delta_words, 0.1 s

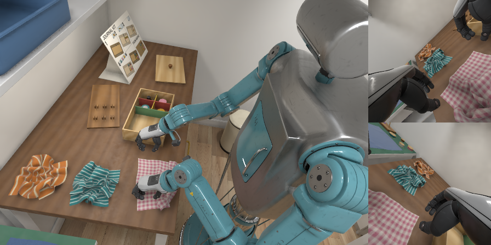R -40 750 592, 0 100 0, -99 0 11, 28, tips 15 25 124, 21 68 125, 4 68 125. L -15 749 389, 0 100 0, 99 0 -10, 28, tips 15 -25 124, 21 -69 125, 4 -68 125. Base. Camera 853, 10 70 71, 99 -14 0

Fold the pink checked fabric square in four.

R down 1 away 1 tipaway 0t500500500i500501500m500501500 L left 1 down 1 tipaway 0 close 1t500500500i500500500m500500500
